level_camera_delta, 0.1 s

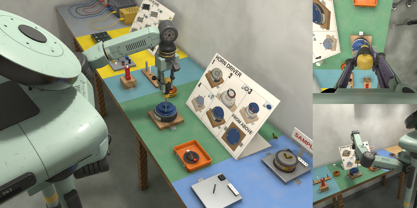R 44 695 1009, 0 100 0, -88 0 -47, 31. Base. Camera 924, 0 62 79, 100 0 0

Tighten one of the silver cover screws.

R500502500500513500470 B500500500
